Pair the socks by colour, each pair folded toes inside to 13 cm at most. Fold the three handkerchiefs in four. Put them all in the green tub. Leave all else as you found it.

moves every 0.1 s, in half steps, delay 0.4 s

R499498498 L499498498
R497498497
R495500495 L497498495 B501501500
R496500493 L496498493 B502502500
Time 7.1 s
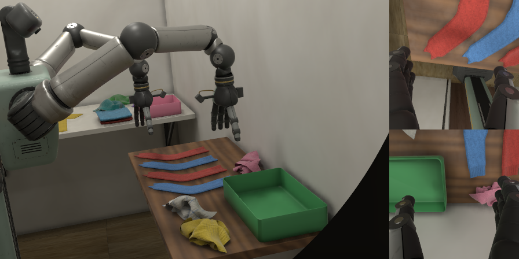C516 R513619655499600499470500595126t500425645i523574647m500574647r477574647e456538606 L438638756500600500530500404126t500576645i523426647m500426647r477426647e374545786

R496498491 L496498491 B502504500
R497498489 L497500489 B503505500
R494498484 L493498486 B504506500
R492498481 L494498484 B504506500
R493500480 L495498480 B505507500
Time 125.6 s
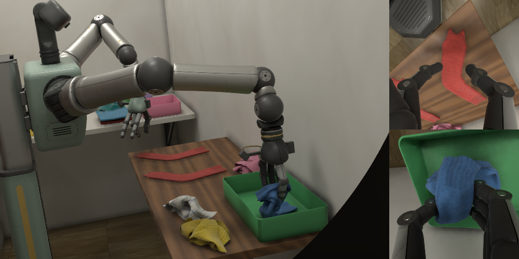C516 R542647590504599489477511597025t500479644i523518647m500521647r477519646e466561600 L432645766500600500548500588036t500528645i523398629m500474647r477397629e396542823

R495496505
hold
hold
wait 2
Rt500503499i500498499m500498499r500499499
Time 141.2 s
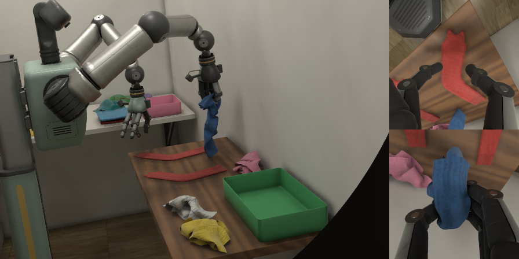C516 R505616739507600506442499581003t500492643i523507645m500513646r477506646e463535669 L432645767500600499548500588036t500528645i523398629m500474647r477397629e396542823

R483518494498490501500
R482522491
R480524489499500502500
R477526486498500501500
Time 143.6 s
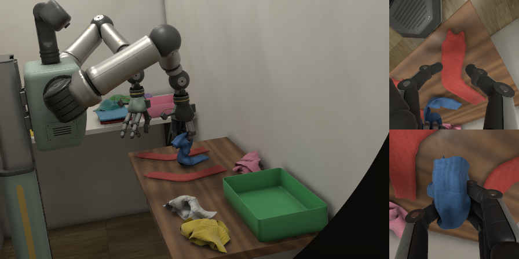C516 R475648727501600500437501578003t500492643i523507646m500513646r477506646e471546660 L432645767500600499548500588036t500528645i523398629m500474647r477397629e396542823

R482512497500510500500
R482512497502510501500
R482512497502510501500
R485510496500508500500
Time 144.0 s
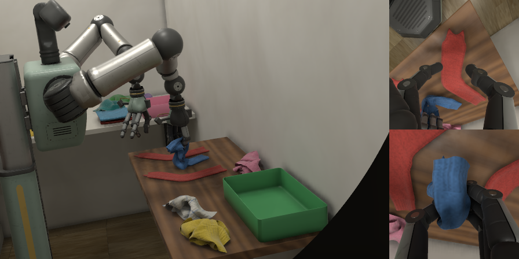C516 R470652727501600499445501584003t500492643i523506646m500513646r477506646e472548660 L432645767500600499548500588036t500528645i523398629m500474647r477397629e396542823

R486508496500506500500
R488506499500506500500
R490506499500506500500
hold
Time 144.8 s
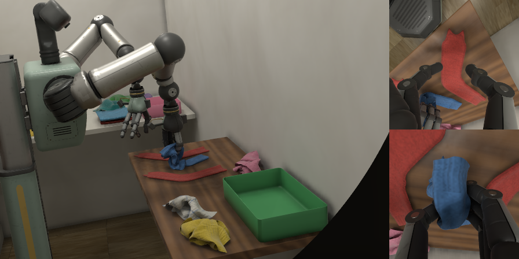C516 R466656727501600500454501589003t500492643i523506646m500513646r477506646e473552661 L432645767500600499548500588036t500528645i523398629m500474647r477397629e396542823

R499500498500502500500
R497502497500504500500t500504499r500499500
R492506498500506500500
R488510499500508500500i500498499e500504508
R485512500500510500500
R484512500500510500500t500504498m500494498
R484514498500510500500
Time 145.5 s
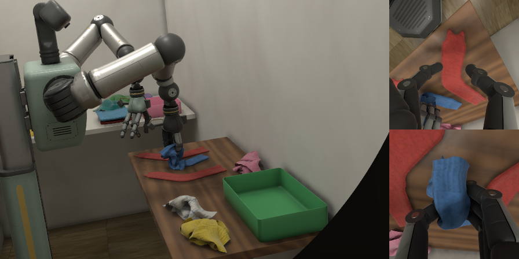C516 R465657726501600499456501590003t500492643i523506646m500513647r477506646e474552661 L432645767500600499548500588036t500528645i523398629m500474647r477397629e396542823

R484514498500512500500
R486514498500512500500
R488510499501508498500r500499500
R490508499501506498500
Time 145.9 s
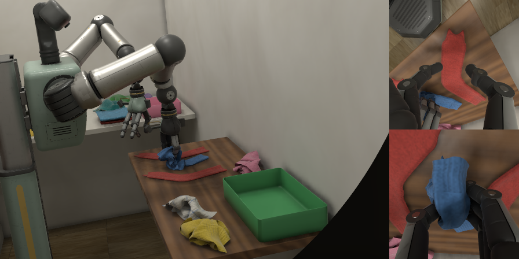C516 R462660727500600499462501593003t500492643i523505645m500513647r477506646e474554663 L432645767500600499548500588036t500528645i523398629m500474647r477397629e396542823

hold
hold
hold
hold
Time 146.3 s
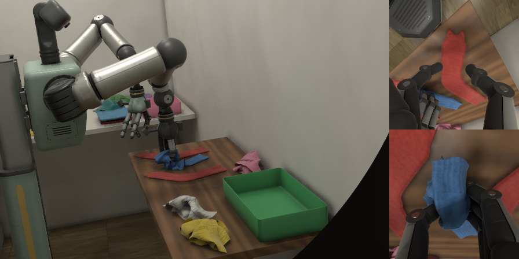C516 R460662727501600499469501595003t500492643i523505645m500513647r477505646e474556664 L432645767500600499548500588036t500528645i523398629m500474647r477397629e396542823

Rt500503499i500499500m500495498r500501500
Rt500498500i500504501m500498499r500504500
Rt500493501i500508501m500501499r500508501
Rt500492501i500509501m500502500r500509501
Rt500492502m500503500
Rt500495501m500502500
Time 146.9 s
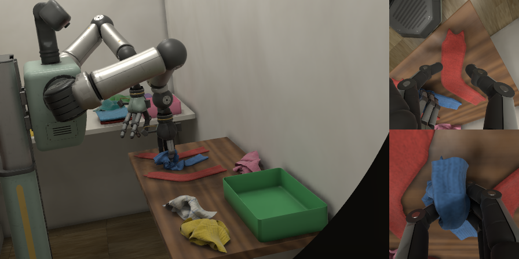C516 R459663727501600499470501595004t500492644i523506645m500513647r477506646e474557665 L432645767500600499548500588036t500528645i523398629m500474647r477397629e396542823

Rt500496500i500503500m500502500r500503500
Rt500497500i500504500m500503500r500504500
Rr500503500
Rt500498500
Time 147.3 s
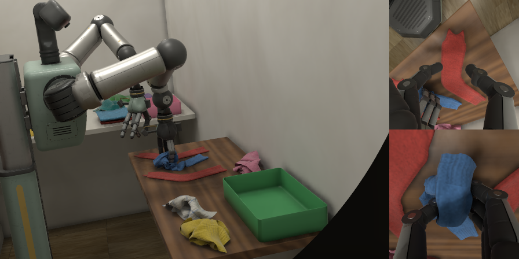C516 R460663727501600499470501595014t500484645i523514646m500515647r477515647e474557665 L432645767500600499548500588036t500528645i523398629m500474647r477397629e396542823

Rt500497500i500503500m500503500r500503500
Rt500496500i500503500m500503500r500503500
Ri500503500m500503500
hold
Rt500497500i500503500m500503500r500503500
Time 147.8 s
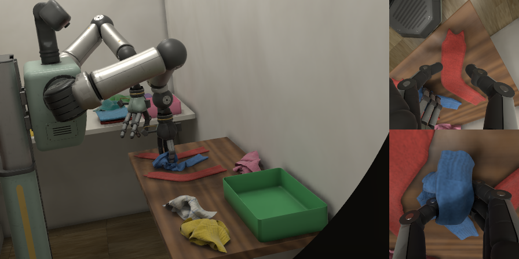C516 R460663727501600499470501595020t500480645i523518647m500518647r477518647e474557665 L432645767500600499548500588036t500528645i523398629m500474647r477397629e396542823

Rt500496500i500503500m500503500r500504500
Rt500497500m500503500r500503500
hold
Rt500497500i500503500m500503500r500502500
Rt500496500i500504500m500503500r500503500
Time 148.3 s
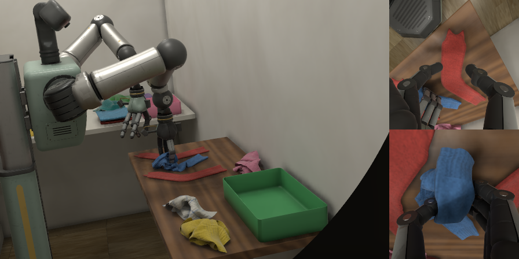C516 R459663727501600499470501595028t500477645i523522647m500522647r477522647e474557665 L432645767500600499548500588036t500528645i523398629m500474647r477397629e396542823

Ri500503500r500503500
Rt500498500
Rt500497500i500502500m500503500r500503500
Rt500497500i500503500m500504500r500504500
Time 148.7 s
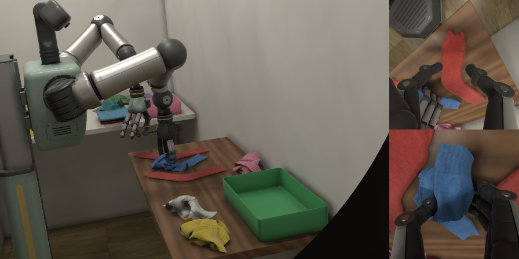C516 R459663727501600499470501595035t500473645i523526647m500526647r477525647e474557665 L432645767500600499548500588036t500528645i523398629m500474647r477397629e396542823

Rt500497500i500503500r500503500
hold
Rt500497500i500503500m500502500r500502500
Rt500496500i500504500m500503500r500503500
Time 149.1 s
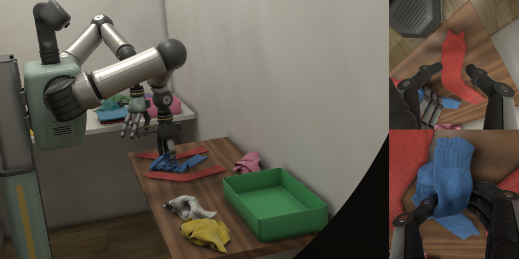C516 R459663727501600499470501595041t500470645i523528647m500529647r477529647e474557665 L432645767500600499548500588036t500528645i523398629m500474647r477397629e396542823

Ri500503500
hold
hold
hold
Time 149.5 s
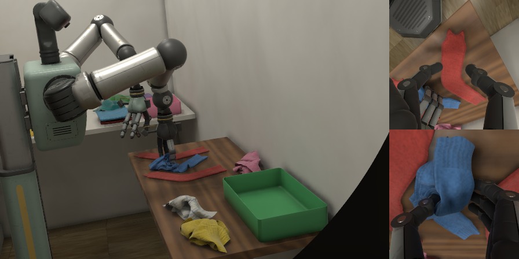C516 R459663727501600499470501595047t500467645i523532647m500531647r477531647e474557665 L432645767500600499548500588036t500528645i523398629m500474647r477397629e396542823

Rt500497500i500503500m500503500r500503500
Rt500496500m500504500r500504500
Rt500497500i500503500m500503500
hold
Rt500497500i500503500m500503500r500503500
Rt500496500i500504500m500504500r500503500
Ri500503500m500503500
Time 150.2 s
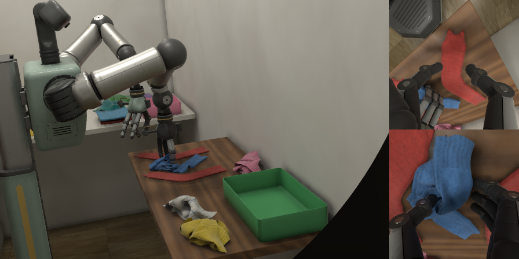C516 R459663727501600499470501595055t500463645i523536647m500536647r477536647e474557665 L432645767500600499548500588036t500528645i523398629m500474647r477397629e396542823

hold
Rt500497500i500502500m500502500r500503500
Rt500496500i500504500m500504500r500504500
Ri500503500m500503500
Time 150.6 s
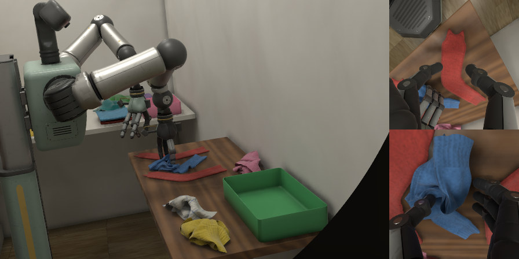C516 R460663727501600499470501595061t500460645i523539647m500539647r477538647e474557665 L432645767500600499548500588036t500528645i523398629m500474647r477397629e396542823

hold
hold
hold
Rt500497500i500503500m500503500r500503500
Rt500496500i500504500m500504500
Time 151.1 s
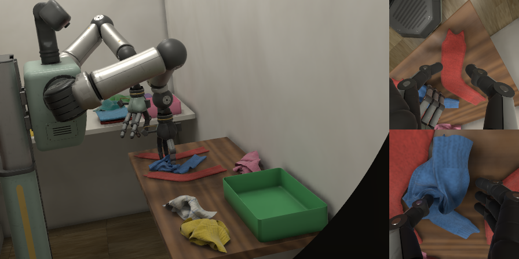C516 R459663727501600499470501595068t500456645i523542647m500542647r477542647e474557665 L432645767500600499548500588036t500528645i523398629m500474647r477397629e396542823

Rt500497500i500503500m500503500r500503500
hold
Rt500497500i500502500m500502500r500503500
Rt500496500i500504500m500504500r500504500
Ri500503500m500503500r500503500
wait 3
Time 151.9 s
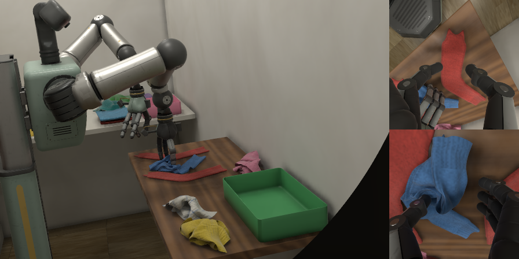C516 R459663727501600499470501595077t500452645i523547647m500547647r477547647e474557665 L432645767500600499548500588036t500528645i523398629m500474647r477397629e396542823

Rt500498500i500502500m500502500r500502500
R499498498502502501500
R501494496t500498500i500502500m500502500
R503490495500504500500
R506486493i500501500m500501500r500501500
R508482494500502500500t500499500i500501500
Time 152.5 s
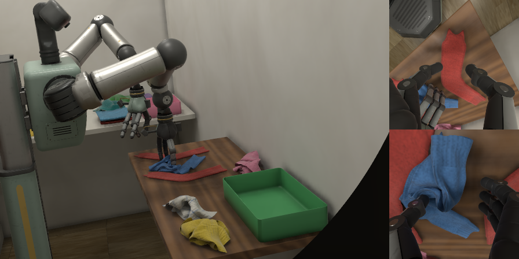C516 R459663727501600500470501596082t500449645i523549647m500549647r477550647e474557664 L432645767500600499548500588036t500528645i523398629m500474647r477397629e396542823

R510476492500502500500t500498500m500501500r500501500
R513472491500504500500i500501500
R513470489500504500500i500501500m500501500r500501500
R513468489500504500500m500501500
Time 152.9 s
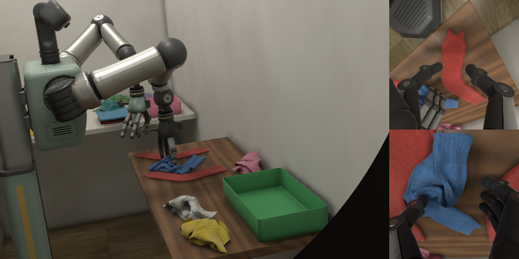C516 R461660726501600499472501596084t500448645i523550647m500550647r477550647e474555662 L432645767500600499548500588036t500528645i523398629m500474647r477397629e396542823

R518466488t500499500i500501500r500501500e494474482
R518464488500502500500m500501500
R518462488500504500500t500499500i500501500m500501500r500501500
R518460486i500501500r500501500
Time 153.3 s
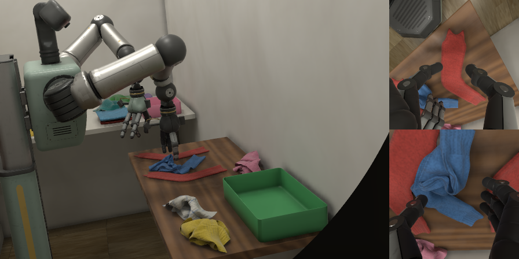C516 R464654725501600499475501597086t500447645i523551647m500551647r477551647e474552659 L432645767500600499548500588036t500528645i523398629m500474647r477397629e396542823

R520460487500502500500t500499500i500501500m500501500r500501500
R520460487500504500500i500501500m500501500r500501500
R515468489
R506484493
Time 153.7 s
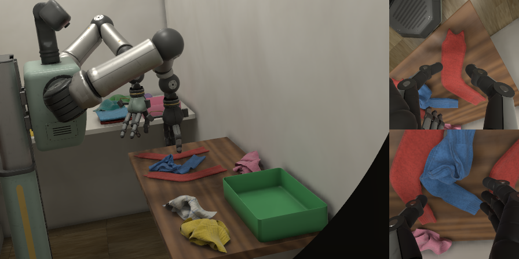C516 R468646722501600499477501597088t500446645i523552647m500552647r477552647e473547654 L432645767500600499548500588036t500528645i523398629m500474647r477397629e396542823

hold
hold
Ri500501500m500501500r500501500
Rt500496501i500509500m500504501r500509500
